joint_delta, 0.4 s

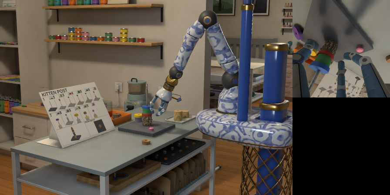R joints -38 18 -17 139 -37 -3 -45, 443 143 115, 43 12 -90, -27 96 0, 57, tips 0 -78 146, 13 8 147, -14 8 148. Torso joints 510. Base. Camera -749 2000 620, 55 -81 -19, -83 -56 0

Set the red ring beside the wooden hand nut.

R533533528467492498504499t500500500i500500500m501500500 B500500500
